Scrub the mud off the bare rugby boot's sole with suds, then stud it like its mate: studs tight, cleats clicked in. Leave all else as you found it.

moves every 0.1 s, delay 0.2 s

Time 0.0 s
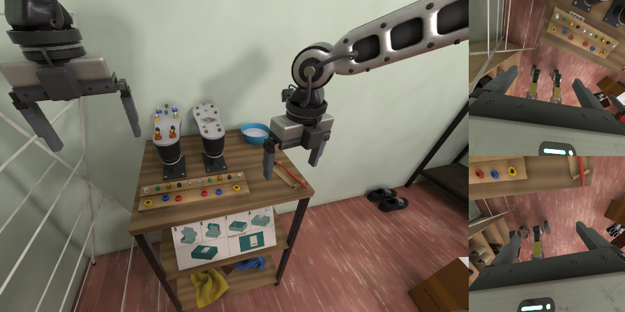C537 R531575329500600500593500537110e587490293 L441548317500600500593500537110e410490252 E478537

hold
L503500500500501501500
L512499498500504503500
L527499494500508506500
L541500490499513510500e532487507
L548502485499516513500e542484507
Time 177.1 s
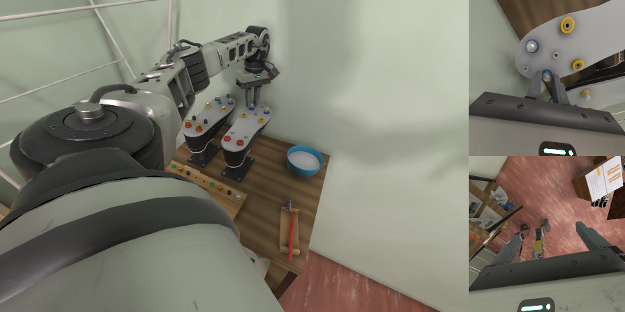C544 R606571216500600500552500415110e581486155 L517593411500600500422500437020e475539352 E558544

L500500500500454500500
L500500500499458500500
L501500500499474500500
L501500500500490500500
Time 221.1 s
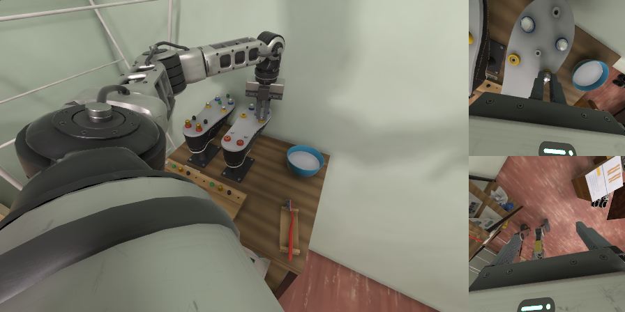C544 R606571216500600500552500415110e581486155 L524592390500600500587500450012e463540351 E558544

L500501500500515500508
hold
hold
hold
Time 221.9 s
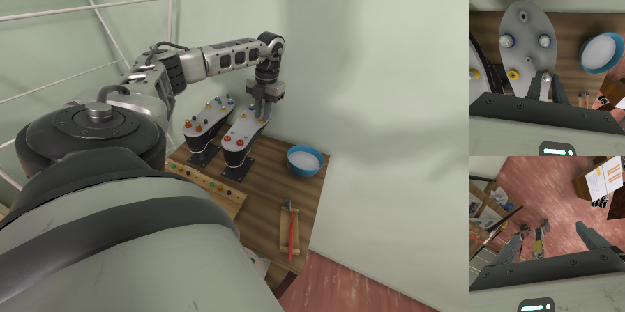C544 R606571216500600500552500415110e581486155 L524592390500600500584500445020e463540351 E558544

L500500500500447500500
L500500500500447500500
L500500500500447500500e499498500
L500500500500447500500
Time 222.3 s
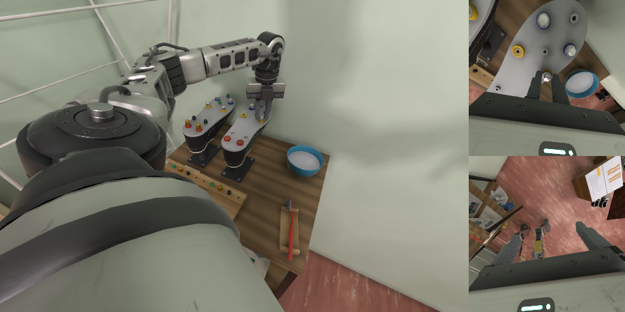C544 R606571216500600500552500415110e581486155 L524593390500600500598500522020e463541351 E558544

L500499501500447500500
L500500500500447500500
L500501500500447500500
L500500500500447500500
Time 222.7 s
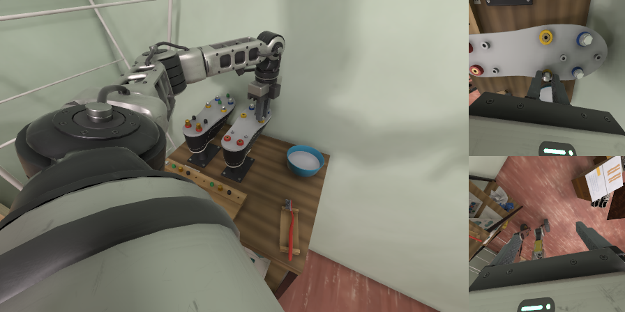C544 R606571216500600500552500415110e581486155 L524592390500600500552500586020e463541351 E558544

L500500500500447500500
L500500500500447500500
L500500500500447500500
L500500500500447500500
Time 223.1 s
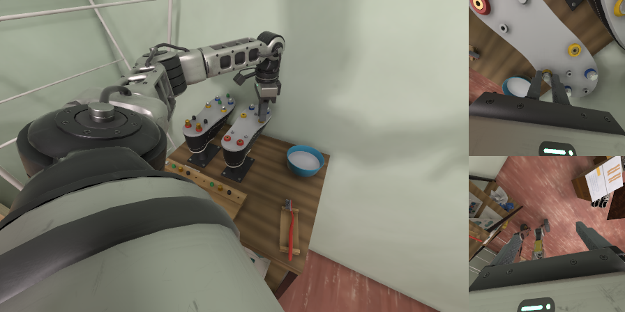C544 R606571216500600500552500415110e581486155 L524592390500600500464500593020e463541351 E558544

L500500500500447500500
L500500500500447500500
L500500500500447500500e499497500
L500500500500447500500
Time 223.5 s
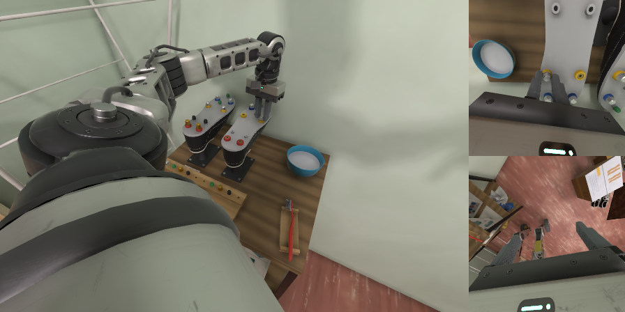C544 R606571216500600500552500415110e581486155 L524592390500600500408500539020e463542351 E558544

L500499500500447500500
L500500500500448500500
L500500500500448500500
L500500500500447500500
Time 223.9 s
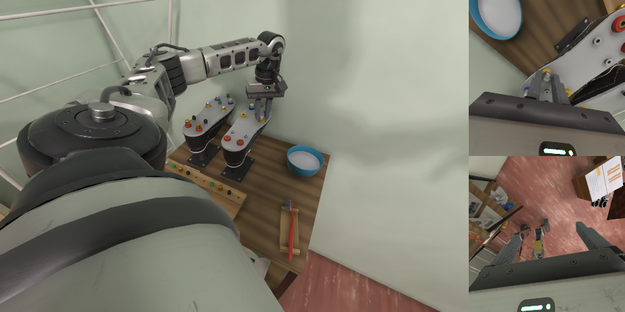C544 R606571216500600500552500415110e581486155 L524592390500600500408500461020e463541351 E558544

L500500500500447500500
L500500500500447500500
L500500500500450500500
L500501500500469500500
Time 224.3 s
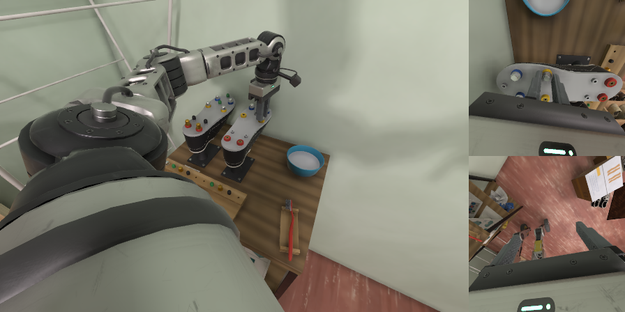C544 R606571216500600500552500415110e581486155 L524592390500600500464500407020e463542351 E558544

hold
L500500500
L500499500500500500480
hold
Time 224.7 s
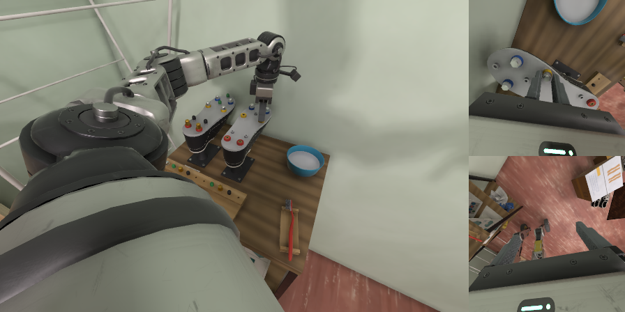C544 R606571216500600500552500415110e581486155 L524592390500600500481500402020e463542351 E558544

hold
hold
hold
hold
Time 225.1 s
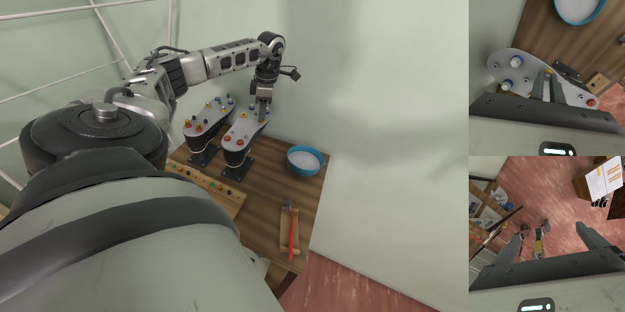C544 R606571216500600500552500415110e581486155 L524592390500600500481500402012e463542351 E558544

L500500500500522500500
L500500500500544500500
L500500500500552500500
L500500500500553500500
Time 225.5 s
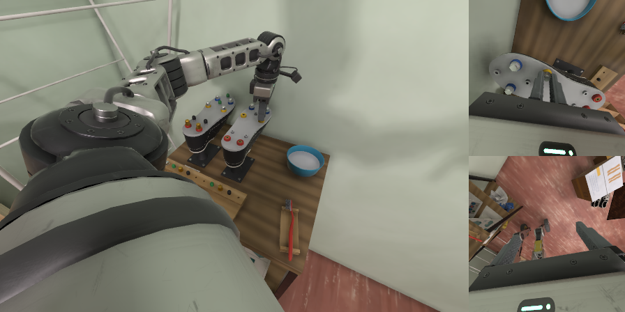C544 R606571216500600500552500415110e581486155 L524592390500600500451500413012e463542351 E558544

L500500500500553500500
L500500500500553500500
L500500500500553500500
L500500500500552500500
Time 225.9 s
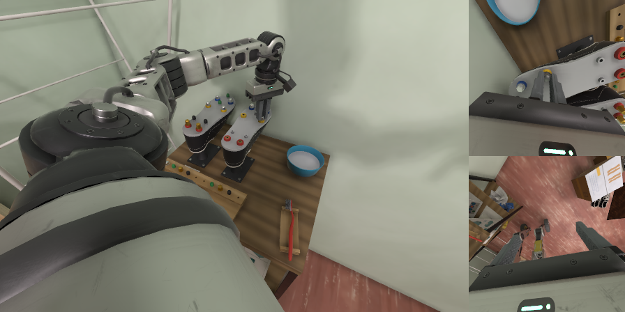C544 R606571216500600500552500415110e581486155 L524592390500600500403500475012e463542351 E558544

L500500500500552500500e499497500
L500500500500553500500
L500500500500553500500
L500500500500553500500
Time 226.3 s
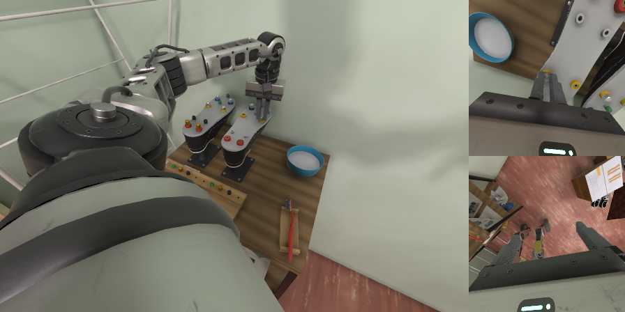C544 R606571216500600500552500415110e581486155 L524593390500600500420500560012e463541351 E558544

L500500500500553500500
L500500500500552500500
L500499500500552500500
L500499500500553500500
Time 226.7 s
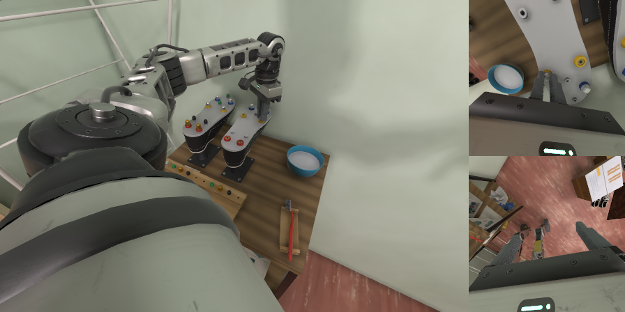C544 R606571216500600500552500415110e581486155 L524593390500600500487500599012e463541351 E558544

L500499500500553500500
L500499500500553500500
L500499500500553500500
L500499500500553500500
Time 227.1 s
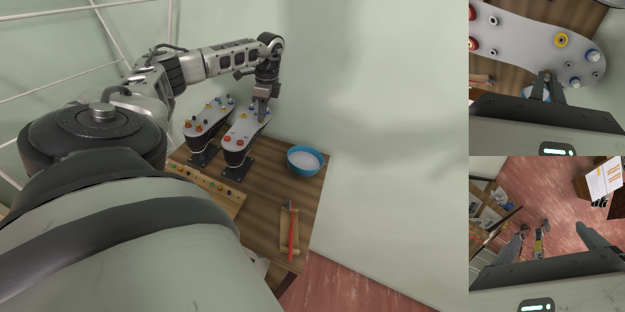C544 R606571216500600500552500415110e581486155 L524593389500600500555500584012e463541351 E558544

L500499500500552500500
L500499500500552500500e501496501
L500499500500553500500
L500499500501553500500
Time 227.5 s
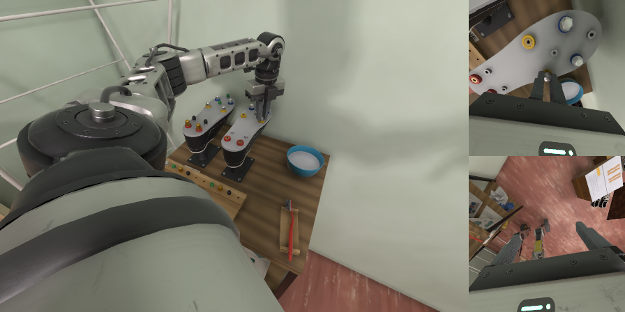C544 R606572216500600500552500415110e581486155 L524593389500600500600500509012e463540351 E558544

L500499500501553500500
L500499500500549500500
L500499500500532500500
L500499500500514500510
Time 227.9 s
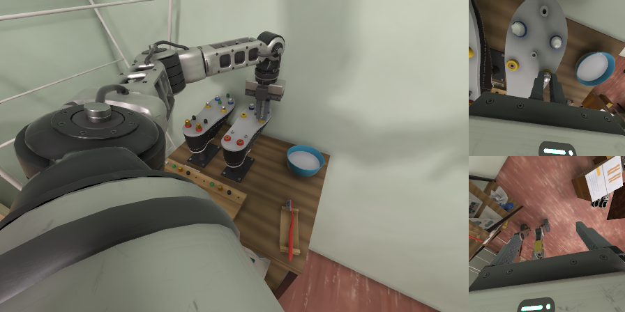C544 R606571216500600500552500415110e581486155 L524592389500600500580500440012e463540351 E558544

L500499500500504500508
hold
hold
hold
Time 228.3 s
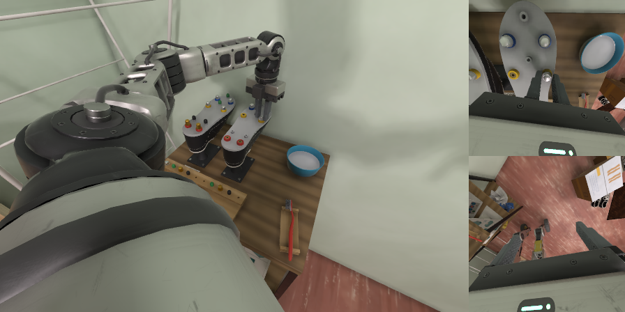C544 R606571216500600500552500415110e581486155 L524592390500600500575500434020e463540351 E558544

hold
L500500500500478500500
L500500500500455500500
L500500500500447500500
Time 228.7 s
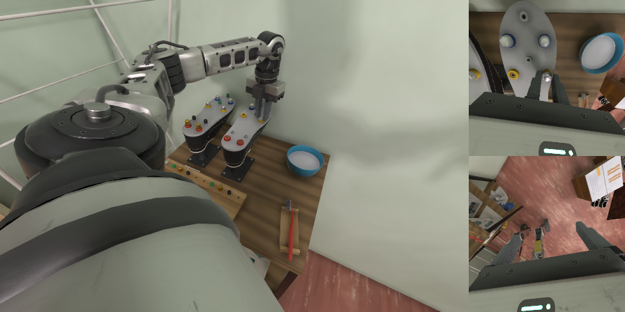C544 R606571216500600500552500415110e581486155 L524592390500600500584500445020e463540351 E558544

L500500500500447500500
L500501500500447500500
L500501500500447500500
L500500500500447500500
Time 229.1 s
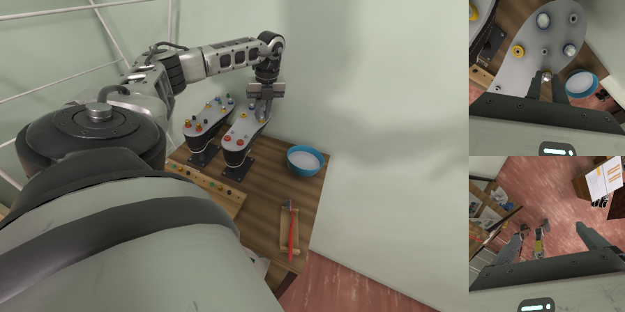C544 R606571216500600500552500415110e581486155 L524592390500600500595500532020e463541351 E558544

L500499500500447500500e500498500
L500500500500447500500
L500500500500447500500
L500500500500447500500
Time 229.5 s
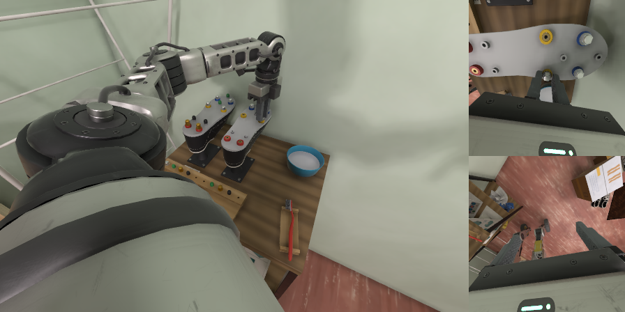C544 R606571216500600500552500415110e581486155 L524592390500600500552500586020e463541351 E558544

L500500500500447500500
L499500500500447500500
L499500500500447500500
L500500500500447500500
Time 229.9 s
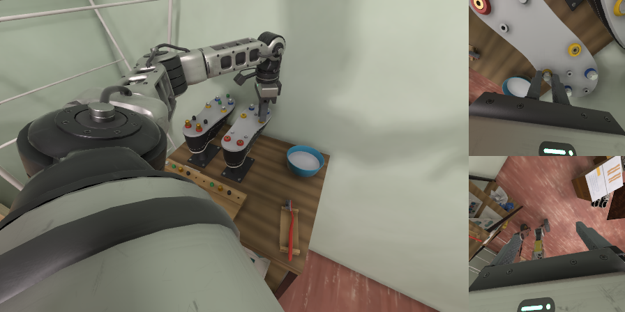C544 R606572216500600500552500415110e581486155 L524593390500600500464500593020e463541351 E558544

L500500500500447500500
L500500500500447500500
L500500500500447500500e499498500
L500500500500448500500
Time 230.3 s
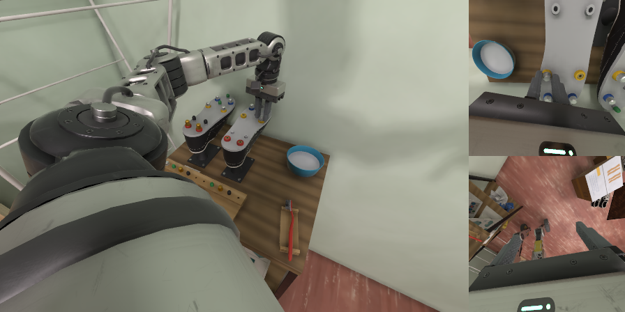C544 R606572216500600500552500415110e581486155 L524593390500600500408500539020e463542351 E558544

L500500500500447500500
L500500500500447500500
L500500500500447500500
L500500500500447500500
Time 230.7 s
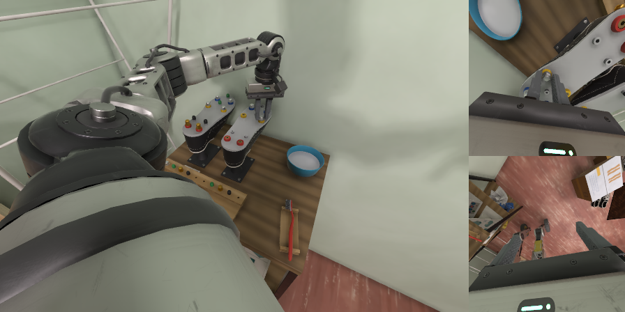C544 R606571216500600500552500415110e581486155 L524592390500600500408500461020e463542351 E558544

L501500500500447500500
L500500500500447500500
L500500500500451500500
L500500500500470500500
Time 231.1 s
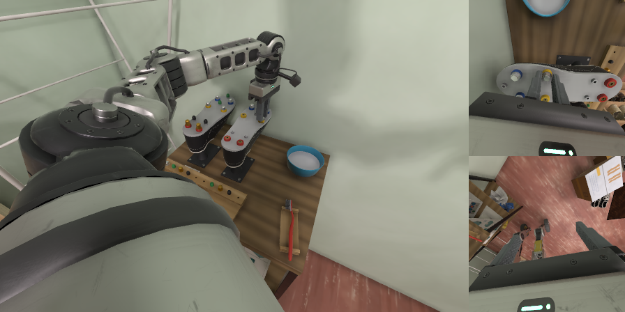C544 R606571216500600500552500415110e581486155 L524592390500600500455500410020e463542351 E558544

L500500500500489500500
hold
L500500500500500500480
hold
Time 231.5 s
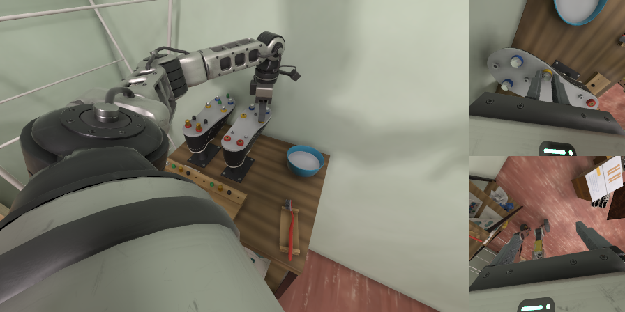C544 R606571216500600500552500415110e581486155 L524592390500600500482500402020e463542351 E558544

hold
hold
hold
hold
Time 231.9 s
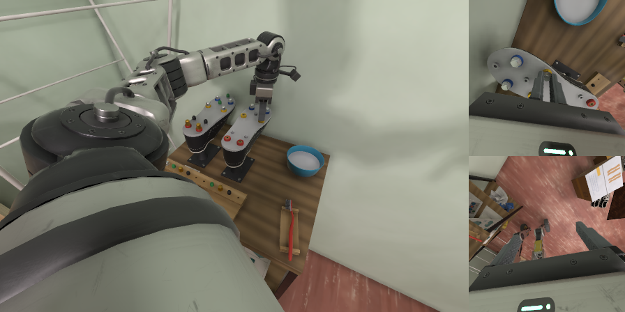C544 R606571216500600500552500415110e581486155 L524592390500600500482500402012e463542351 E558544

L500500500500523500500
L500500500500545500500
L500500500500552500500
L500500500500552500500
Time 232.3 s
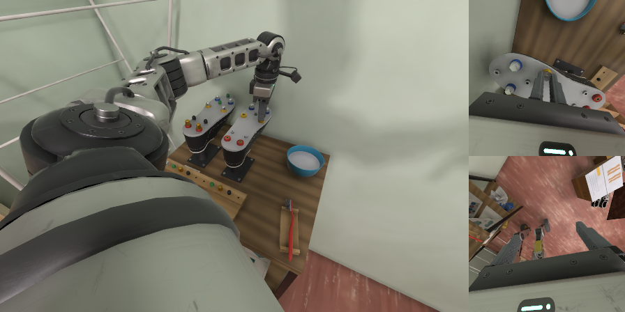C544 R606571216500600500552500415110e581486155 L524592390500600500442500419012e463542351 E558544

L500500500500552500500
L500500500500553500500e501497501
L500500500500553500500
L500500500500553500500
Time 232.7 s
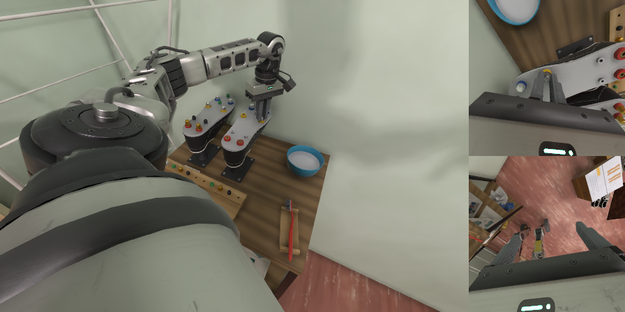C544 R606571216500600500552500415110e581486155 L524592390500600500403500475012e463542351 E558544

L500500500500553500500
L500500500500553500500
L500500500500552500500
L500500500500552500500
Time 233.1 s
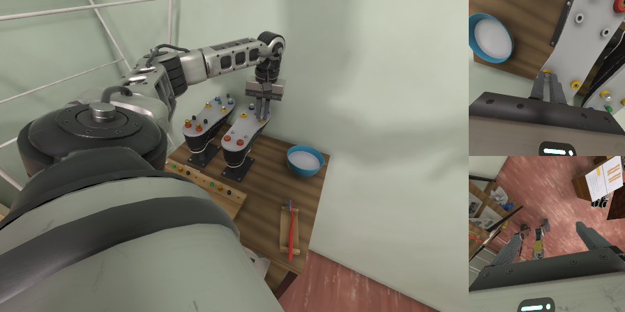C544 R606571216500600500552500415110e581486155 L524592390500600500415500552012e463541351 E558544

L500500500500553500500
L500500500500553499500
L500500500500553499500
L500500500500553500500
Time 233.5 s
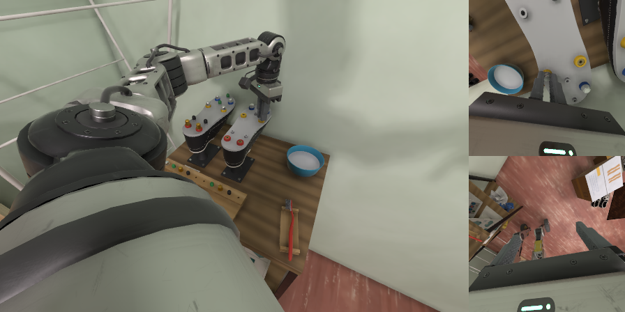C544 R606571216500600500552500415110e581486155 L524592390500600500478500598012e463541351 E558544

L500500500500553500500
L500500500500552500500e499496500
L500500500500552500500
L500500500500553500500
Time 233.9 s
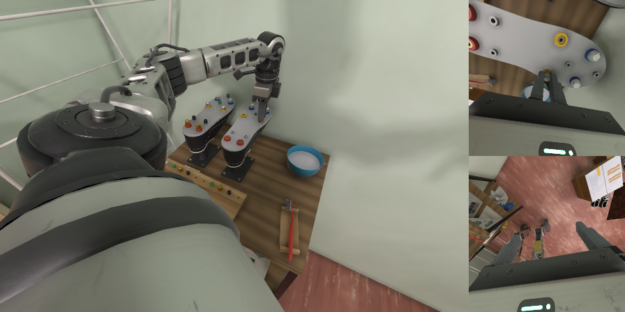C544 R606571216500600500552500415110e581486155 L524592390500600500555500584012e463541351 E558544

L500499500500553500500
L500499500500553500500
L500499500500553500500
L500499500500552500500
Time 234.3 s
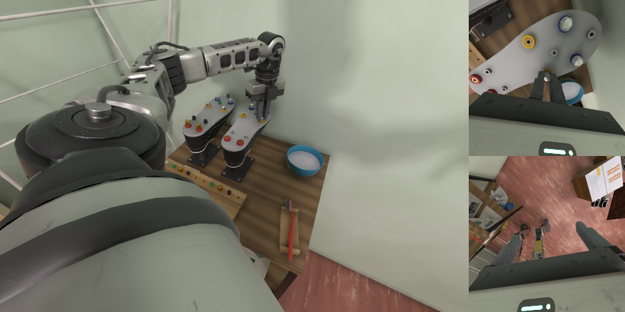C544 R606571216500600500552500415110e581486155 L524593389500600500598500519012e463540351 E558544

L500499500500552500500
L500499500500550500500
L500499500500533500500
L500499500500513500510
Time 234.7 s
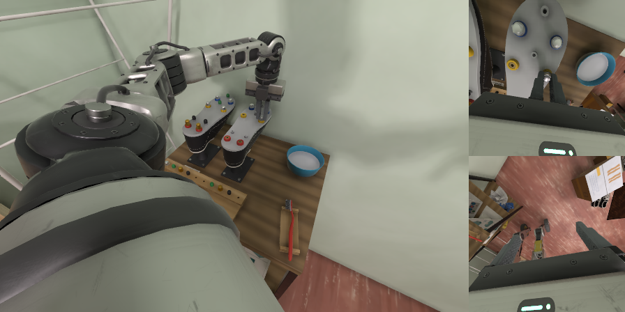C544 R606571216500600500552500415110e581486155 L524593389500600500579500439012e463540351 E558544

L500499500500503500508
hold
L500501500500500500500
hold
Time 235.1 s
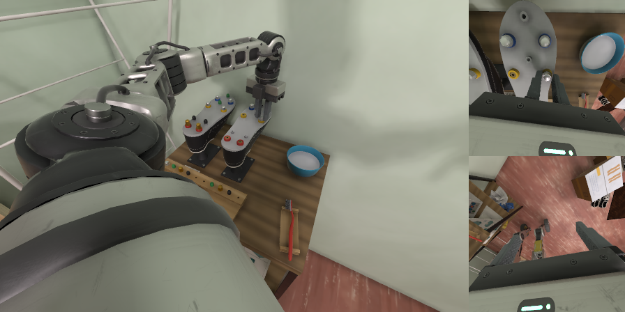C544 R606571216500600500552500415110e581486155 L524592390500600500576500435020e463540351 E558544

hold
hold
hold
hold
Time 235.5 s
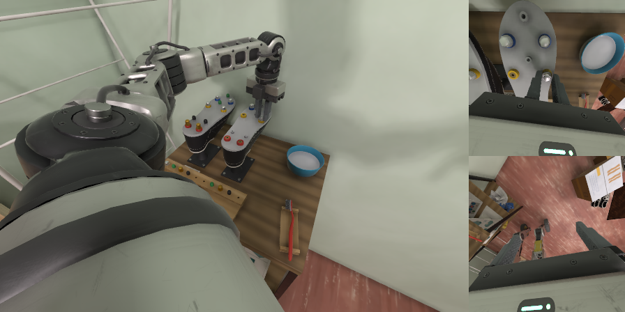C544 R606571216500600500552500415110e581486155 L524592390500600500576500435020e463540351 E558544

L500500500500477500500
L500500500500454500500
L500500500500446500500
L500500500500445500500
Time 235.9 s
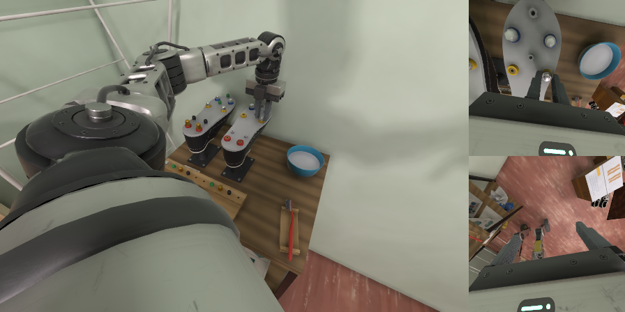C544 R606571216500600500552500415110e581486155 L524592390500600500596500473020e463540351 E558544

L500500500500444500500
L500500500500445500500e499497500
L500500500500445500500
L500499501500445500500
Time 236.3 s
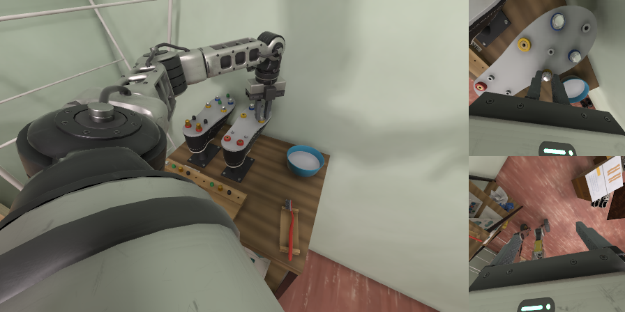C544 R606571216500600500552500415110e581486155 L524593389500600500589500545020e463540351 E558544

L500500500500445500500
L500500500500445500500
L500500500500445500500
L500500500500445500500
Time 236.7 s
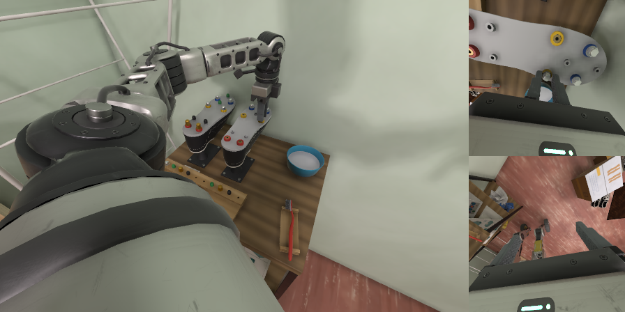C544 R606571216500600500552500415110e581486155 L524592390500600500516500599020e463541351 E558544

L500500500500445500500
L500500500500445500500
L500500500500445500500
L500500500500445500500
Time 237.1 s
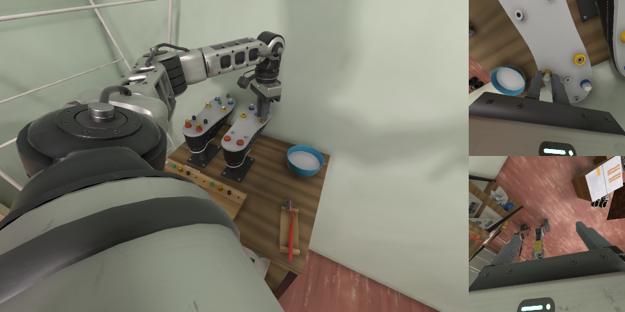C544 R606571216500600500552500415110e581486155 L524592390500600500438500578020e463541351 E558544

L500500500500445500500
L500500500500444500500
L500500500500444500500
L500500500500449500500
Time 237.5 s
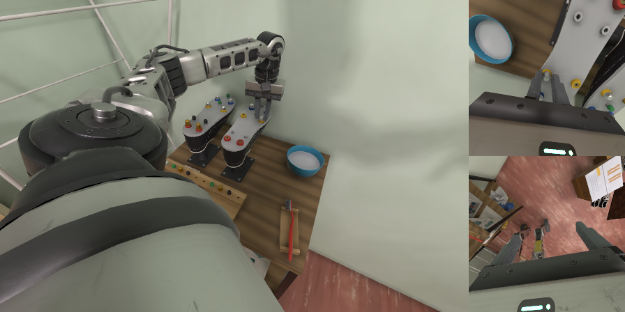C544 R606571216500600500552500415110e581486155 L524592390501600500400500505020e463542351 E558544

L500500500500469500500e499497500
L500500500500489500500
hold
L500500500500500500480
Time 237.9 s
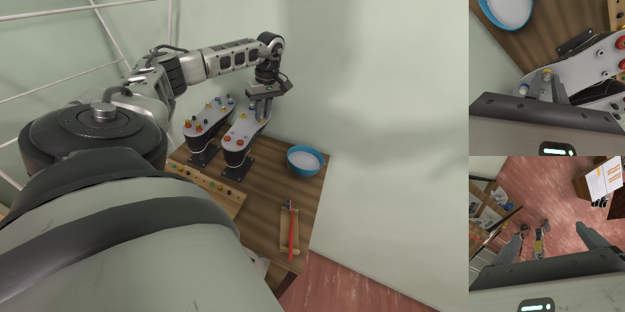C544 R606571216500600500552500415110e581486155 L524592390500600500406501467020e463541351 E558544

hold
hold
hold
hold
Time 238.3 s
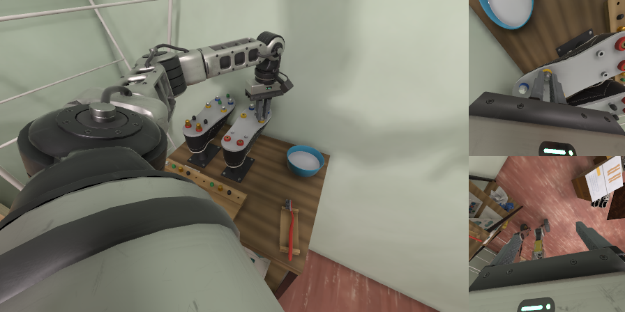C544 R606571216500600500552500415110e581486155 L524592390500600500406501467012e463541351 E558544

hold
L500500500500522500500
L500500500500544500500
L500500500500551501500
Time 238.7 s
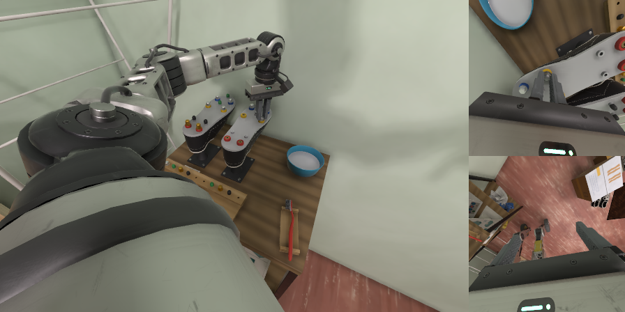C544 R606571216500600500552500415110e581486155 L524592390500600500401500490012e463541351 E558544

L500500500500552501500
L500500500500552500500
L500500500500552500500
L500500500500552500500
